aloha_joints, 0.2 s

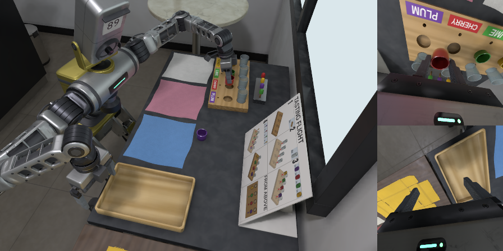R joints 146 84 -115 116 -70 115 -144, 305 -381 982, 0 0 -100, 0 100 0, 110. L joints 115 78 -106 107 87 -86 45, 436 400 891, 24 7 -97, -27 96 0, 44. Torso joints 272. Base. Camera 697 -627 1665, -28 62 -73, 90 43 1
[2.006, 1.355, -1.844, 1.874, 1.520, -1.508, 0.783, 0.40, 2.555, 1.465, -2.006, 2.033, -1.222, 2.008, -2.518, 1.00, 0.272, 0.000, 0.000, 0.000]

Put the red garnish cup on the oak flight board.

[1.983, 1.413, -1.838, 1.827, 1.498, -1.497, 0.712, 0.37, 2.555, 1.465, -2.006, 2.032, -1.222, 2.008, -2.519, 1.00, 0.272, 0.000, 0.000, 0.000]
